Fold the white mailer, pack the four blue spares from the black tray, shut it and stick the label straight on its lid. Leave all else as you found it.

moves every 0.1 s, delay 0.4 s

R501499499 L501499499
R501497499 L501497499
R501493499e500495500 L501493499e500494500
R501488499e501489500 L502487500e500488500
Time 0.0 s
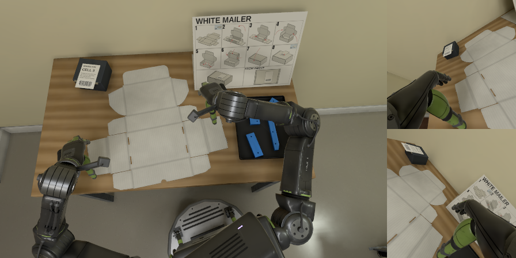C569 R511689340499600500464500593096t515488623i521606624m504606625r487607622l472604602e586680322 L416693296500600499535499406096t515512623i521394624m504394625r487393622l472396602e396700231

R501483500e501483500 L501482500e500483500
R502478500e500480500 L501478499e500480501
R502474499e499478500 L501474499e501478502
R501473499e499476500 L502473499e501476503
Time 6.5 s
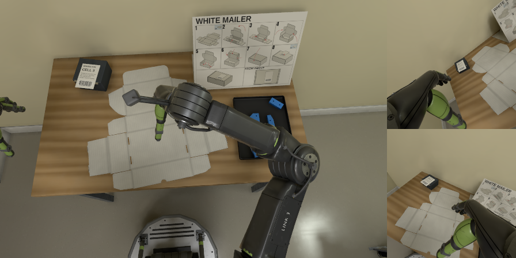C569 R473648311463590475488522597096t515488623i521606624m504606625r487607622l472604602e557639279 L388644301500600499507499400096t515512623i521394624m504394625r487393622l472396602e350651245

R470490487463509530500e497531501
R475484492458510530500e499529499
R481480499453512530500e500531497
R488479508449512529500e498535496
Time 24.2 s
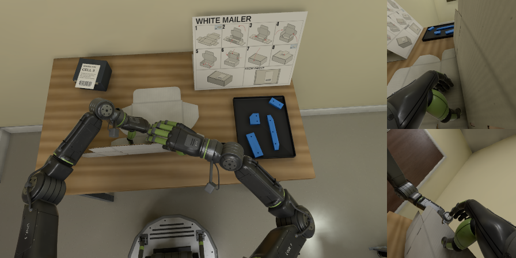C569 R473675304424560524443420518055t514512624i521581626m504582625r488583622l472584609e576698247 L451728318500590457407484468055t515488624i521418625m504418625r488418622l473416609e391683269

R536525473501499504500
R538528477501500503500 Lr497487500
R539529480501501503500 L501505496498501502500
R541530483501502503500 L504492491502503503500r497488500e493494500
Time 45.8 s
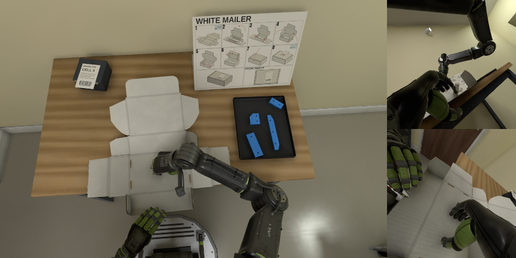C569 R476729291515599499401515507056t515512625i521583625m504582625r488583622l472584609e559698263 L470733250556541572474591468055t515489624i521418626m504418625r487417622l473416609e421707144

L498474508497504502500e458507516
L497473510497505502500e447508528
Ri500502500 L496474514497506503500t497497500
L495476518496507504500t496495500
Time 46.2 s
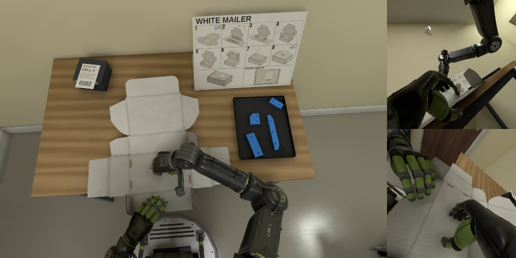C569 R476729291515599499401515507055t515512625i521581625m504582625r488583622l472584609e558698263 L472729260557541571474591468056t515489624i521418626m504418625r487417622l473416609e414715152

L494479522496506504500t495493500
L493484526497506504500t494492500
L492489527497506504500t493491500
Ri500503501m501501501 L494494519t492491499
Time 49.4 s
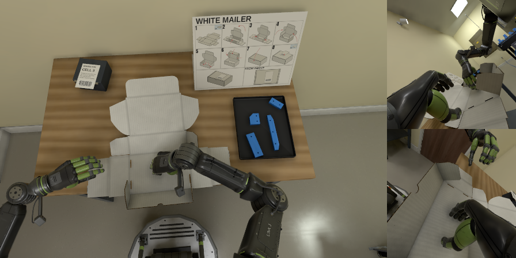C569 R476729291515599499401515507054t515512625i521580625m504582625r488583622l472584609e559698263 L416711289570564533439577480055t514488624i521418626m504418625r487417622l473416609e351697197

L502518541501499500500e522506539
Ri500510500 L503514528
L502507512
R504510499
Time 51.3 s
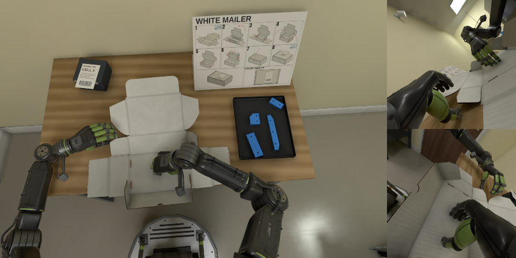C569 R476729291515599499401515507055t515512625i521582625m504581625r488583622l472584609e559698263 L422725322569564534438577482055t514488624i521418626m504418625r487417622l473416609e368707231

L525475490e491493498
Ri500509500 L531481494499500501500t502498500
L534490499t502497500
L535500504500500501500
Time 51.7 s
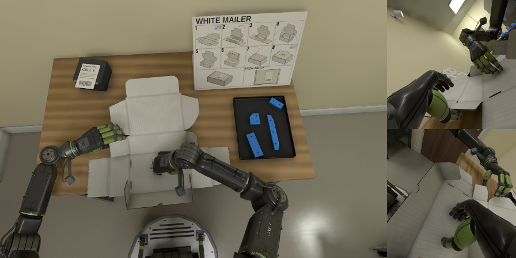C569 R476729291515599499401515507055t515512625i521582625m504581625r488583622l472584609e559698263 L430718318568564534437576482056t514489624i521418626m504418625r487417622l473416609e367708228

Ri500508500 L533509508t502496500
L528516510500500501500
L516520510
L507520509
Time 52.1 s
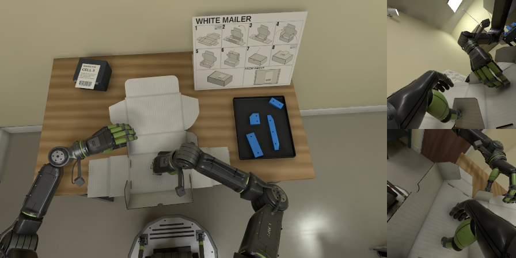C569 R476729291515599499401515507055t515512625i521583625m504582625r488583622l472584609e559698263 L443712316567566534436575481057t515490625i521418626m504418625r487417622l473416609e366706229

L502519507t500500499
L501517506t499500499
Ri499507501 L500511503t499502500
Lt499503500
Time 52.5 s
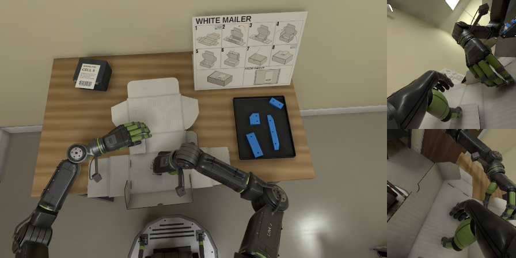C569 R476729291515599499401515507056t515512625i521583625m504582625r488583622l472584609e559698263 L453719320566567533435574482053t516486625i521418626m504418625r487417622l473416609e374710235

Lt499506501
Ri500507500 Lt498507501
R504506501 L500502501t498508501
R510494507 L500504501t498509501
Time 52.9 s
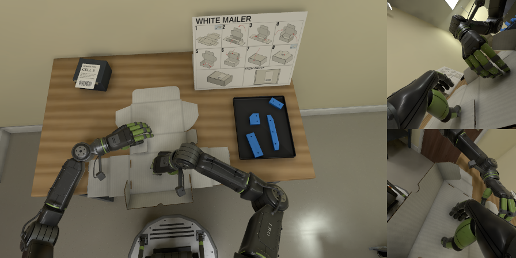C569 R476729291515599499401515507056t515512625i521582625m504582625r488583622l472584609e559698263 L453725322566567534435574482050t516483624i521418626m504418625r487417622l473416609e378712236

R516480515500500499500 L500505501t498510500
R521475518501500505500i500498500 Lt498512500e499499501
R524480516502500511500i500494500 Lt497514500
R527487513503500515500i500494500 L501504500500500501500t497515500
R529490513503500518500i500496500 Lt496516500
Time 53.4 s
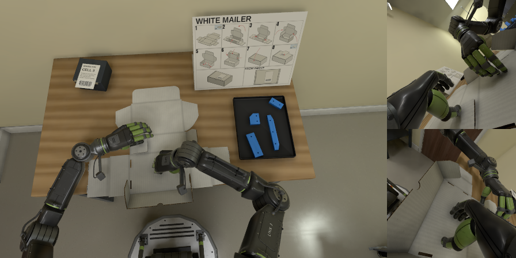C569 R479727293516599499402516507059t515512625i521588626m504582625r488583622l472584609e559697263 L453725322566567534435574482049t516482624i521418626m504418625r487417622l473416609e378712236

R529492513503501518500 Lt496517500
R528493513503501518500 Lt496518500
R528493513503500518500 Lt496519500
R528493514503500518500 Lt496520500
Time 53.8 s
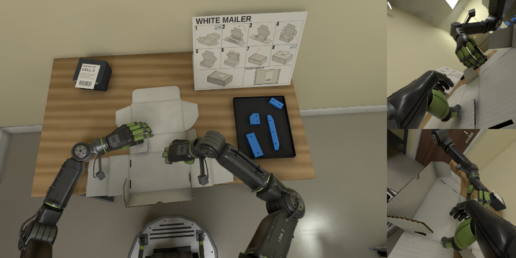C569 R489719300498600502400498507056t515512625i521583626m504582625r488583622l472584609e569694259 L453725323566567533435573481049t517482624i521418626m504418625r487417622l473416609e377711236

R526495515503501518500 Lt495520500
R524497516503501518500 Lt495521499
R520502520503501517500 Lt495521499
R514507524504501517500 Lt495522499
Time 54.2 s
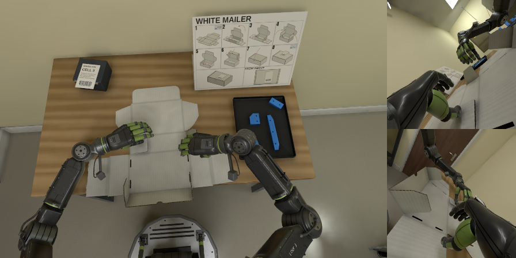C569 R500716306470595506405470507055t515512625i521582626m504582625r488583622l472584609e579694247 L454724322566567533435573482051t516484624i521418626m504418625r487417622l473416609e377711236

R507511529504502517500
R502515531504503517500 Lt496522498
R495514528504502514500
R486510521503502510500 Lt496523497
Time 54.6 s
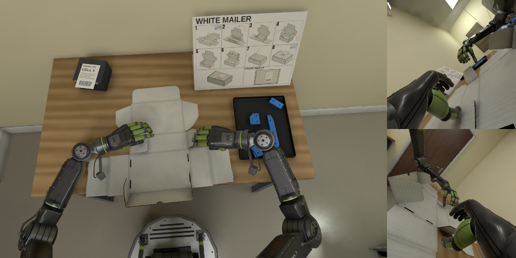C569 R509715314446583512417445506055t515512625i521582626m504582625r488583622l472584609e580698241 L454724322566567533435573482052t515485624i521418626m504418625r487417622l473416609e377711236

R475501511502501505500e485506509
R468493502e492504503
R465485498e494502502 Lt495521498
R465483497 Lt495520498
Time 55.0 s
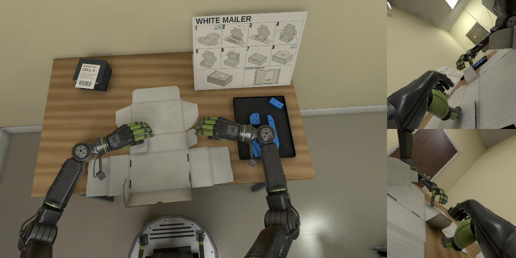C569 R509720327428567518433426505055t515512625i521582626m504582625r488583622l472584609e569706246 L454724322566567533435573481052t516485624i521418626m504418625r487417622l473416609e377711236

R465488497500500499500 Lt496519497
R465497496 Lt496518498
R466508496500501499500 Lt496516498
R469516496500501498500 Lt497514499
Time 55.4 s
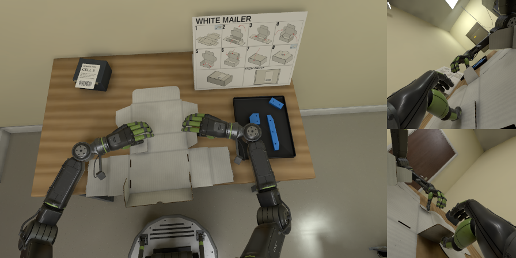C569 R495716328426565519435424504055t515512625i521582626m504582625r488583622l472584609e563708249 L454724322566567533435573482053t516486624i521418626m504418625r487417622l473416609e377711236

R478520496t500502499 Lt497513499
R489519496
R496512497500500500500
hold
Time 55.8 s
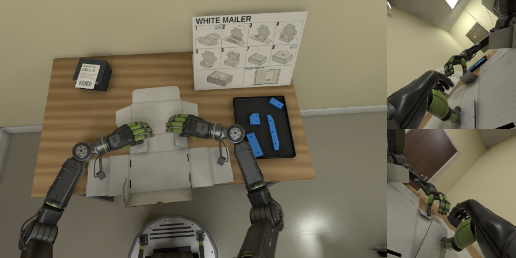C569 R480717327428566519433426505056t515511625i521582626m504582625r488583622l472584609e558710250 L454725323566567533435573481052t516486622i521418626m504418625r487417622l473416609e377711236

Rt501496501
Rt501495501
Rt502494501
Rt502493501
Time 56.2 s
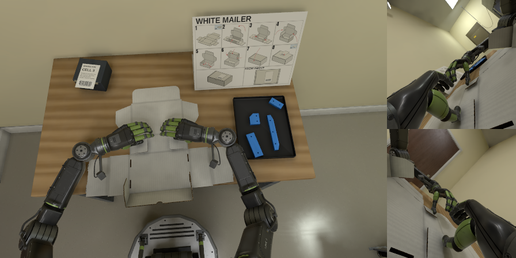C569 R476723326428567519432426505051t514516623i521582626m504582625r488583622l472584609e554713249 L454725323566567533435573482052t515485621i521418626m504418625r487417622l473416609e377711236

Rt502492501
Rt502492501
R499503499t502491501
hold
Rt502490500
Rt503489500
Rt503488500
Rt503488500
Rt503487500 L497501500500500500500
L490487499t498514500
Rt503486500 L481472499501500499500
L471469497501500498500t500505500
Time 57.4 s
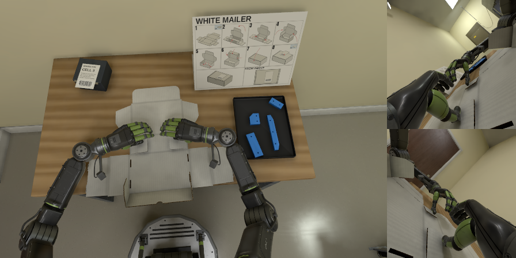C569 R476723326428567520432426504052t514515624i521582626m504582625r488583622l472584609e554713249 L454725322566567533435573482052t515485621i521418626m504418625r487417622l473416609e377711236

Rt502486500 L463476493t501494502
Rt502485499 L460482485500501499500t502490502
L462485477499501499500t502491502e473489477
L466486470498501499500e471487472
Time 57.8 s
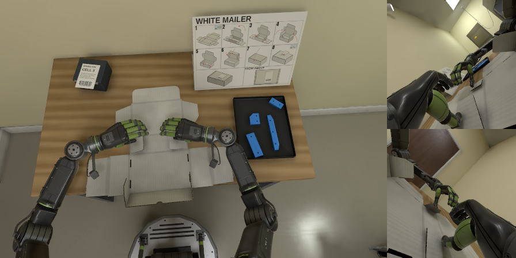C569 R476723326428567520432426504053t515514624i521582626m504582625r488583622l472584609e554713250 L448718323567566534435574482065t513498621i521418626m504418625r487417622l473416609e374709236

Rt503485500 L470485465497501499500
Rt503485500 L478486461
R502502499 L486489457498501499500
R511489502e508493503 L495492454499500498500
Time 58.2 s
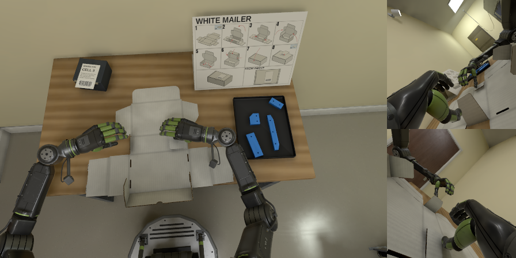C569 R476723326428567520432426504054t515513624i521582626m504582625r488583622l472584609e554713249 L431710315568566533436575481056t515489624i521418626m504418625r487417622l473416609e364705228

R522475506499500501500e515487505 L501494452499499498500
R534471506500500502500 L506495450500500497500
R539479506499500501500t499506500 L509496448500500497500e494487453
R529487510496501497500t498511501 L509496448500499497500e499487451
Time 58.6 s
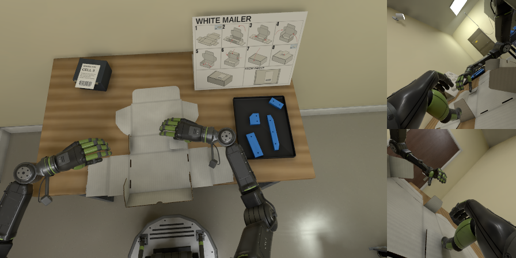C569 R476722326428567519432427504057t515510624i521582626m504582625r488583622l472584609e554713250 L422705297569566530437575479055t515488624i521418626m504418625r487417622l473416609e353699212

R514492516492503492500t498512501 L508496449500499497500e506491450
R504494521490504489500 L508497451499499497500e513494449
R499496523489504487500t499504500 L511500455499499497500e518497452
R498495523488504486500 L517503462500499497500e520500459
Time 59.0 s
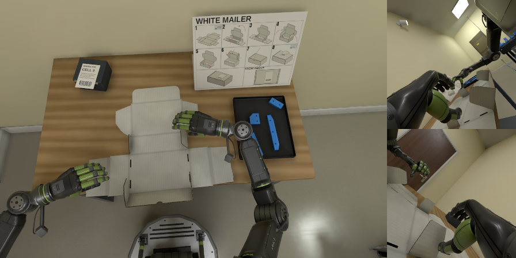C569 R490712329428567518433426506065t517502624i521582626m504582625r488583622l472584609e562707251 L424703276571563532441578478055t515488624i521418626m504418625r487417622l473416609e348693191

R498496522488505487500 L524508470501498497500e519503470
R497498520488505488500 L533513482501497497500
R496501518487505489500 L540517491500496498500
R495504514487506490500 L543519498501495498500
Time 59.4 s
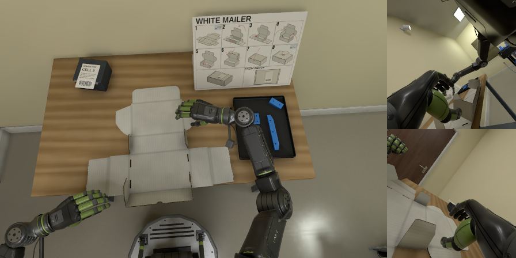C569 R492711338442581510422441520056t515512625i521582626m504582625r488583622l472584609e562699260 L428702255573560533445580476055t515488624i521418626m504418625r487417622l473416609e353690169

R494507510486507491500 L543520502501495498500
R494510505485508493500 L540518509501495498500e518530515
R493512503485509494500 L536514517501495498500
R493514502485508494500 L531510525501495498500
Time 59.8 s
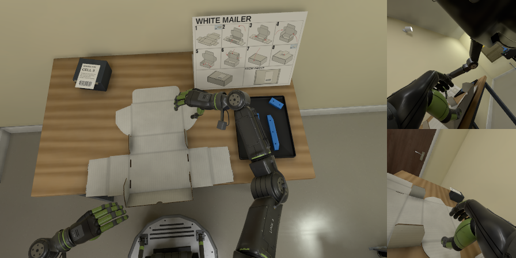C569 R491711346457590496415461536055t515512625i521582626m504582625r488583622l472584609e557688271 L444708249573557538449582474055t515488624i521418626m504418625r487417622l473416609e361694161

R493513501486508495500 L525507527501495499500
R493513501486508495500 L515504518501497499500
R493514501486508495500 L506501507
R494513500489506495500
